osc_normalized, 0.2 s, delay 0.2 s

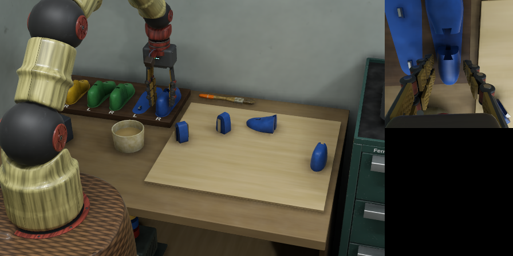R 745 -18 851, 1 0 -100, -2 -100 0, 49. Base. Camera -885 -600 1822, 81 24 -53, 27 -96 -2

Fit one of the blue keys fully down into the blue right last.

[-0.126, -0.093, 0.103, -0.004, -0.001, -0.208, 0.26, 0.000, 0.000, 0.000]
